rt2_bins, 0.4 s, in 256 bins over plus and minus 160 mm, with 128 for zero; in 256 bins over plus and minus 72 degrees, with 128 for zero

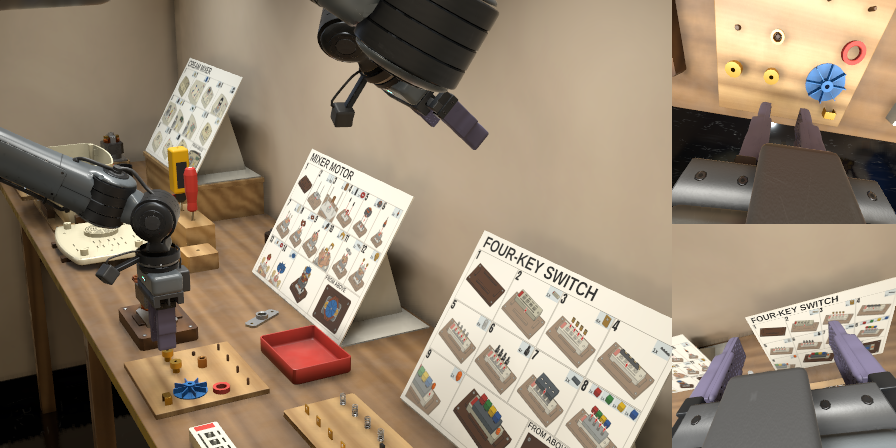R 471 -281 477, 74 -16 -65, -28 -95 -9, 94. L 263 143 88, 0 1 -100, -24 -97 -1, 29. Base. Camera -417 -1061 720, 63 72 -31, 75 -66 0

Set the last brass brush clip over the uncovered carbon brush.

0 128 128 128 128 128 128 0 100 86 101 128 128 128 176 128 128 128
